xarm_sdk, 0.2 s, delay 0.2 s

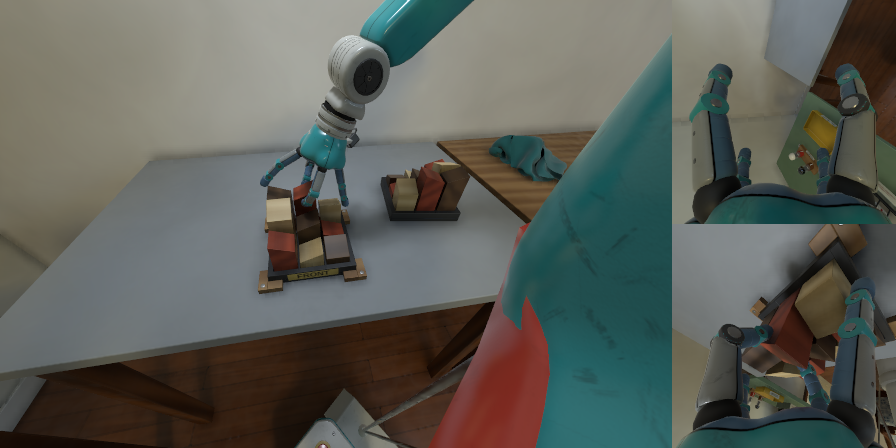R 423 -273 103, 25 33 -91, -80 60 0, 36, tips 0 -25 122, 85 0 118, 0 24 122, -76 0 121. L 264 404 393, 65 -55 -52, -75 -55 -36, 126, tips 0 73 123, 73 0 123, 0 -73 123, -73 0 123. Base. Head -46 43. Camera 134 -59 352, 51 -52 -68, -72 -70 0
right.set_servo_cartesian([423.3, -273.3, 103.0, -180.0, 24.6, -126.9])
right.set_gripper_position(240)
right.move_thumb(0.0, -24.5, 122.3)
right.move_index(84.7, 0.0, 117.7)
right.move_middle(0.0, 24.5, 122.3)
right.move_ring(-75.7, 0.0, 121.5)
left.set_servo_cartesian([264.2, 403.6, 393.0, -144.9, -50.7, -82.4])
left.set_gripper_position(850)
left.move_thumb(0.0, 72.7, 123.1)
left.move_index(72.8, 0.0, 123.1)
left.move_middle(0.0, -72.8, 123.1)
left.move_ring(-72.8, 0.0, 123.1)
base.move(0.0, 0.0, 0.0)
head.move(-45.8, 42.9)

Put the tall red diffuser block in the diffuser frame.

right.set_servo_cartesian([422.7, -273.1, 96.9, -180.0, 24.6, -126.9])
right.set_gripper_position(83)
right.move_thumb(0.0, -19.4, 120.2)
right.move_index(84.7, 0.0, 117.9)
right.move_middle(0.0, 15.5, 119.2)
right.move_ring(-75.3, 0.0, 121.6)
base.move(0.0, -0.1, 0.0)
